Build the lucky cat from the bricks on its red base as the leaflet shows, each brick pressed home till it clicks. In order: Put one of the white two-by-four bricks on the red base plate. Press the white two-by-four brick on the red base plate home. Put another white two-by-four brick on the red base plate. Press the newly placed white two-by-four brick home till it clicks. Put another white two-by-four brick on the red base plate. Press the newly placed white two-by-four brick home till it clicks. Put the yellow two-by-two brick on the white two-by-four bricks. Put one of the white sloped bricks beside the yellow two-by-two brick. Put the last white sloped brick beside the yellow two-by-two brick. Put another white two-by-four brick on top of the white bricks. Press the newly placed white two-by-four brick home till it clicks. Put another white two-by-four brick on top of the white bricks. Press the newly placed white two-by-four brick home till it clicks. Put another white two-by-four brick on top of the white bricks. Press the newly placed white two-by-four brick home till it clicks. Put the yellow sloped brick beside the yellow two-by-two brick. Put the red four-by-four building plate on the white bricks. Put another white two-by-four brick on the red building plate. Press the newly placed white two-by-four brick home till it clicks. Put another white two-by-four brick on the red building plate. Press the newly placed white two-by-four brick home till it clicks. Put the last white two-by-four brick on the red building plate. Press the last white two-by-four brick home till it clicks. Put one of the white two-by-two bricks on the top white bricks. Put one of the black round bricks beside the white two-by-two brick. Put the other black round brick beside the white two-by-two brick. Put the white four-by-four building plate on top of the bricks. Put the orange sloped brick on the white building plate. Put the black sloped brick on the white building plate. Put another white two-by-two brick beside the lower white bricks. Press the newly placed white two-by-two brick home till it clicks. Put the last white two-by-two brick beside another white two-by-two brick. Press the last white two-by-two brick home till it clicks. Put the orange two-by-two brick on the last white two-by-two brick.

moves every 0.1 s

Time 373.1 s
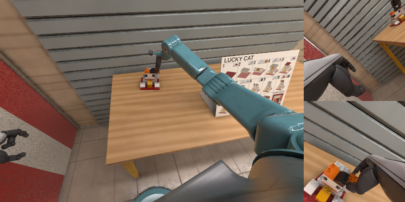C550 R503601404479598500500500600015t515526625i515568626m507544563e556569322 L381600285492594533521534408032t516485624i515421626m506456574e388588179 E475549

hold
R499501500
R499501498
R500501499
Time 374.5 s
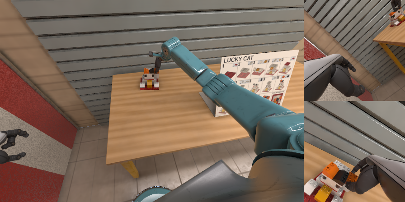C550 R503602404479598501500499600014t517527624i521567626m507545563e556569322 L381600285492594533521534408032t516485624i515421626m506456574e388588179 E475549

R500512498
hold
R499507499
R499504500
R498503500
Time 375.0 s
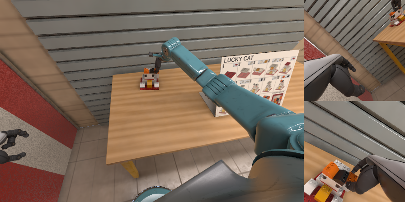C550 R504602404479598501500500600014t517527624i521567626m507545563e556570321 L381600285492594533521534408032t516485624i515421626m506456574e388588179 E475549

hold
Rt503530489
hold
Rt502523493i499474490
Rt501508498i499492498
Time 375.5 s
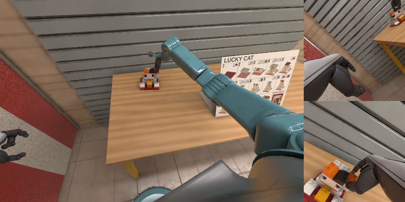C550 R503602404479598500500500600014t517527624i519567626m507545563e556569321 L381599285492594533521534408032t516485624i515421626m506456574e388588179 E475549

R499502500t500499500i501500500
R500501500t500499500i501501500
R500499500t500499500i501502500
R500498500t500498500i501502500
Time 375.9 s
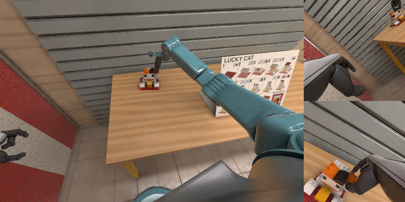C550 R503602404479598500500500600018t517525625i520570626m507545563e555569321 L381599285492594533521534408032t516485624i515421626m506456574e388588179 E475549

R500496500t499494500i500505500m500500502
R501492500i498505500m500499506
R502488500t499497500i496503500
R503484500i496500500m500500506
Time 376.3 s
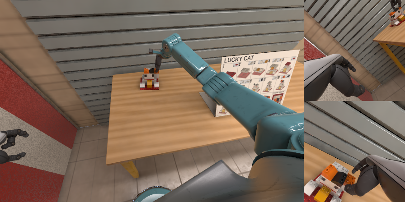C550 R504598404479598500500500600024t516520624i518574626m507544568e556568322 L381599285492594533521534408032t516485624i515421626m506456574e388588179 E475549

R504481500i497499499m500500506
R504483500t499500500
R503488500
Ri499500500
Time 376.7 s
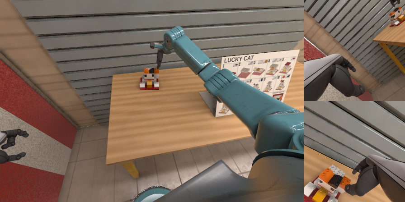C550 R505592404479598500500500600024t515520624i516573625m507544573e557566323 L381599285492594533521534408032t516485624i515421626m506456574e388588179 E475549

R500498500m500500501
hold
hold
R504496493501499500500t500497500i500503500
R509493483502497499500t500492500i500509500
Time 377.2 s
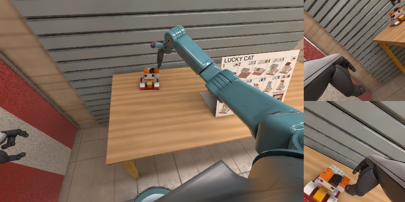C550 R506590402480598501499499600025t515519624i515575625m507544574e558566322 L381600285492594533521534408032t516485624i515421626m506456574e388588179 E475549

R515494469506491497500t500490500i500511500e540512488
R519499456509485496500i500508500e555514480
R523504445511481496500
R524507440513479496500t500498500
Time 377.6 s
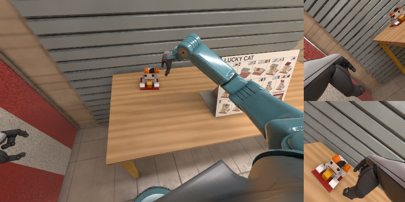C550 R515590383484598512477485596039t515510624i515584625m507544574e579571314 L381599285493594533521534408032t516485624i515421626m506456574e388588179 E475549

R525510439514478496500
R524512440513478498500
R522513444511480499500
R518514452509484500500e549442466
